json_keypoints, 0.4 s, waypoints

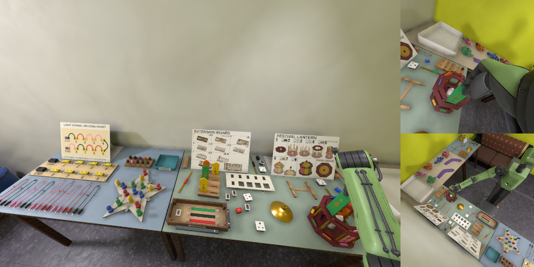R 498 -563 1073, 8 -3 -100, -18 -98 2, 0, tips 15 39 125, 24 51 126, 7 54 125, -10 43 56. Base. Camera 138 8 1585, 81 8 -58, 10 -99 0
{"arm": {"points": [487.9, -559.3, 1192.3, 499.6, -553.2, 1072.6, 496.0, -572.9, 1072.9], "thumb": [15.1, 39.0, 124.9], "index": [24.2, 51.2, 125.9], "middle": [6.9, 54.3, 125.1], "ring": [-9.8, 43.3, 56.0]}, "base": [0.0, 0.0, 0.000]}

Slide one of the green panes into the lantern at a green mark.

{"arm": {"points": [486.5, -559.7, 1170.9, 499.6, -553.5, 1051.3, 495.8, -573.2, 1051.6], "thumb": [20.6, 58.7, 117.0], "index": [22.7, 46.4, 123.6], "middle": [5.5, 47.0, 121.3]}}
